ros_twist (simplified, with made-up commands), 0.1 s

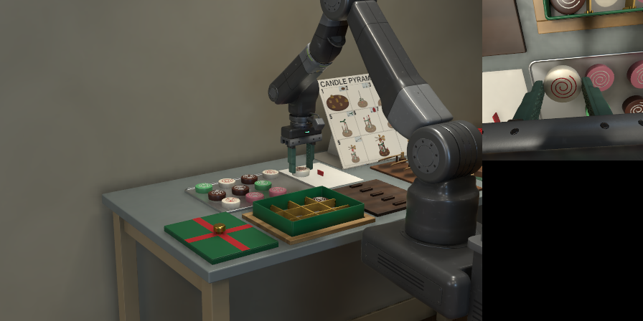R 639 6 84, 0 0 -100, -12 99 0, 49. Base. Camera -1036 982 685, 87 -41 -29, -43 -90 -1

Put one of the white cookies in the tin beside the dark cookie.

twist: {linear: {x: -0.212, y: 0.105, z: 0.006}, angular: {x: 0.00, y: 0.00, z: 0.00}}
gripper: {position: 0.047}
cmd_vel: {linear: {x: 0.000, y: 0.000}, angular: {z: 0.00}}
